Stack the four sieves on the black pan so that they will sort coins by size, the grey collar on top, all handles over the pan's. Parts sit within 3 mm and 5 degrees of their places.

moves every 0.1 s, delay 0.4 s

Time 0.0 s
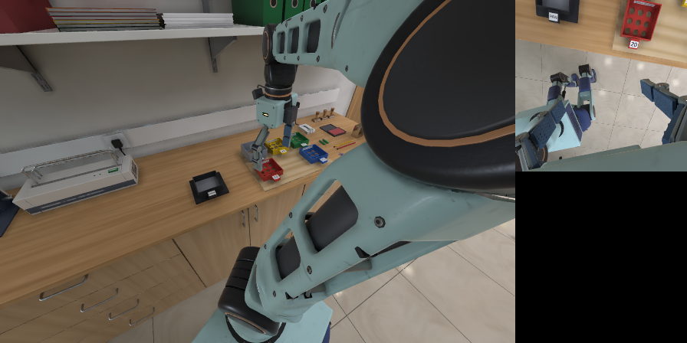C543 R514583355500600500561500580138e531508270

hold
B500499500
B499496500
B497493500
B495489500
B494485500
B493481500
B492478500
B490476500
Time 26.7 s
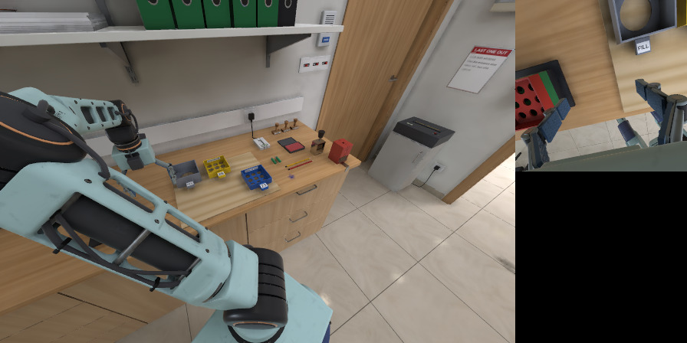C543 R409620357499600500588501547125e444525280

R551506522
R551505521
R550505521
R550506522e507502522
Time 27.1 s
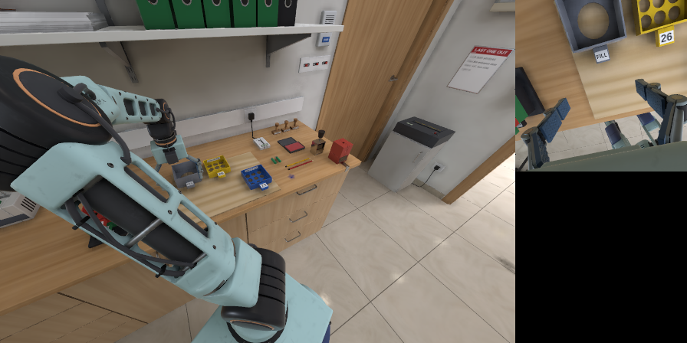C543 R429622366499600500589501547125e449522285

R550506522e506504523
R550506521
R552506522
R551507522
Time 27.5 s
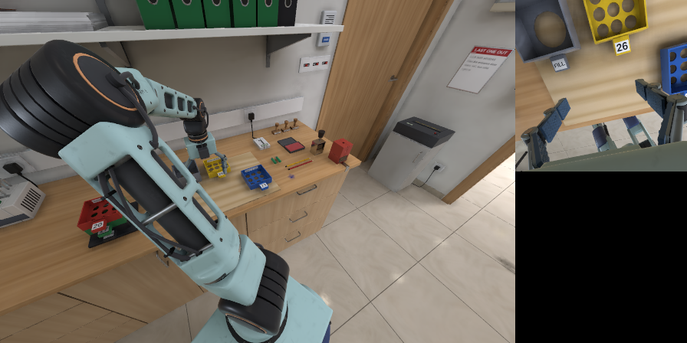C543 R454624377499600500588501547125e455520294

R548508521
R547510520e511511529
R541511518e509512526
R531513513
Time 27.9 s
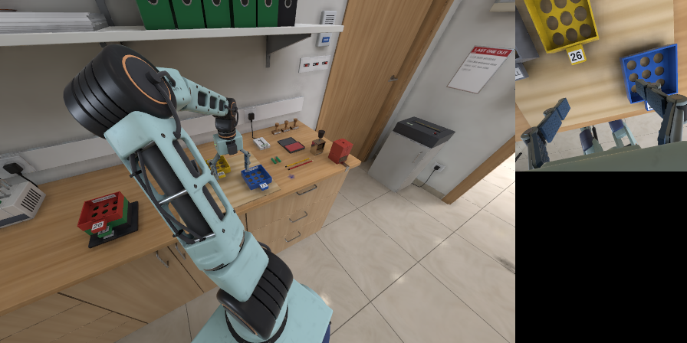C543 R477627386499600500589501547125e459522306

R520513508
R509508504
R502502501
hold
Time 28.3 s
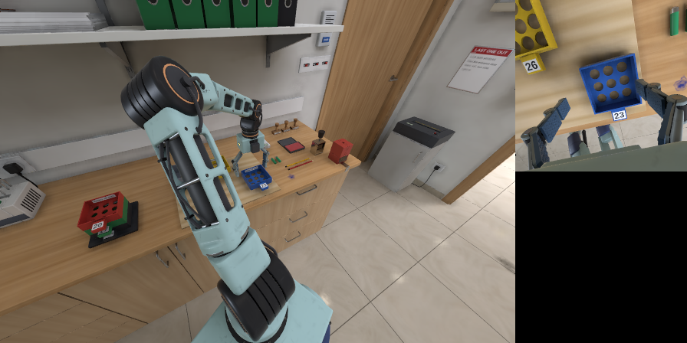C543 R496632395499600500589501546125e465527319

hold
R500509501
R500518501
R500521501
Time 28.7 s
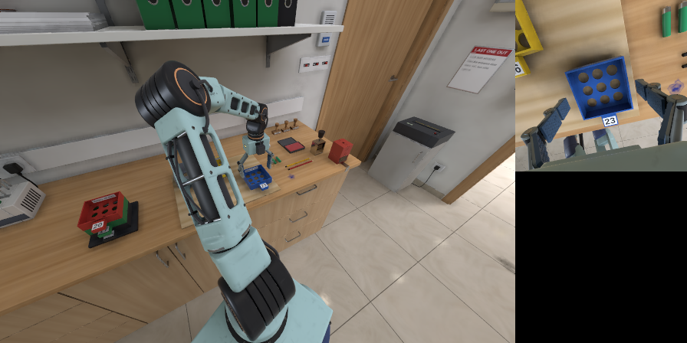C543 R500635396500600500589500546125e466529324

R500516500
R499510500
hold
hold
